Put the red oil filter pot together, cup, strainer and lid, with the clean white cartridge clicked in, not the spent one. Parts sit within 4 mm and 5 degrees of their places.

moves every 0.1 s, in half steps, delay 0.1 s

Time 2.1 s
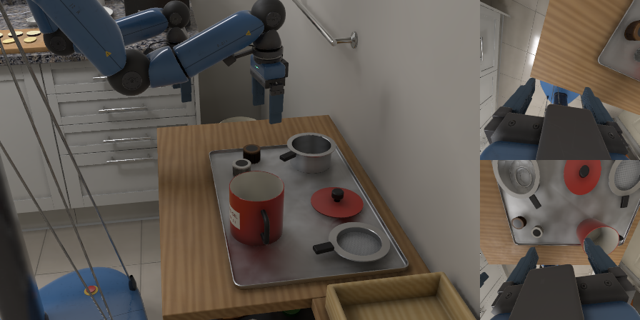C531 R517640541500600500534500406094e443606522 L458661616500600500534500406094e380616612

hold
hold
hold
hold
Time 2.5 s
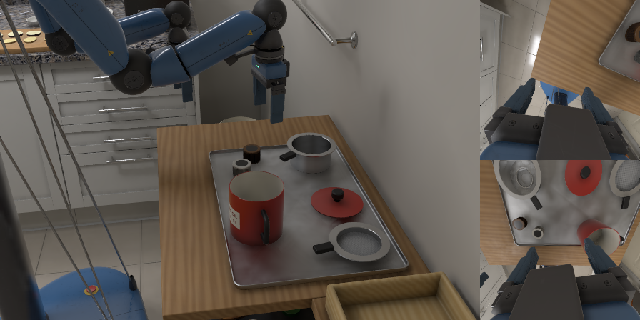C531 R517640541500600500534500406094e444606522 L459662617500600500534500406094e380616613

R488500511502498497478 L510484500501502498500
R476500530503496492500 L523466506502504494500
R464502548504492485500 L538446510503508490500
R453502562507488478500 L550430511504512485500
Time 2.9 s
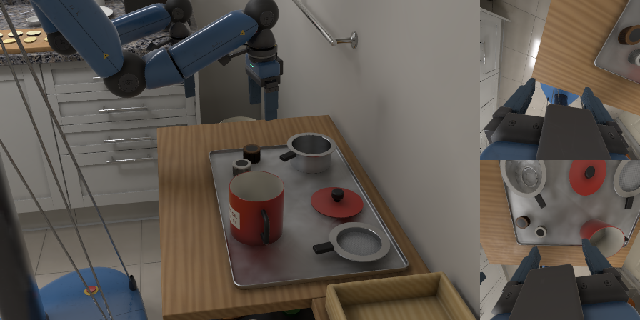C531 R513640547506600502537500407072e437609523 L464655618504600501531500405094e384616613

R445500566511486476500 L558420510505514481500
R447500563512488479500 L558418510506516479500
R460500547510492485500 L559418509506516479500
R475500531505494491500 L559420509505516478500
